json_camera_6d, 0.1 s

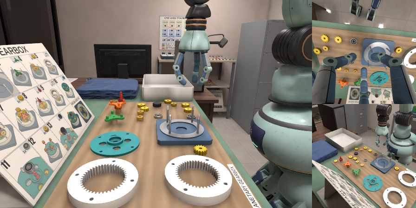R 115 -74 645, -1 95 31, -38 28 -88, 41, tips 0 -30 146, 25 14 146, -24 14 146. Base. Camera 288, 1 -95 -31
{"arm": {"position": [0.115, -0.074, 0.645], "rotation": [0.926, 0.121, -0.358, -0.377, 0.281, -0.882], "gripper": 0.041, "thumb": [0.000, -0.030, 0.146], "index": [0.025, 0.014, 0.146], "middle": [-0.024, 0.014, 0.146]}, "base": [0.000, 0.000, 0.000]}

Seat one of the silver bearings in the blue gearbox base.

{"arm": {"position": [0.121, -0.065, 0.667], "rotation": [0.919, 0.126, -0.373, -0.394, 0.278, -0.876], "gripper": 0.044, "thumb": [0.000, -0.030, 0.146], "index": [0.026, 0.015, 0.146], "middle": [-0.025, 0.015, 0.146]}, "base": [0.000, 0.000, 0.000]}
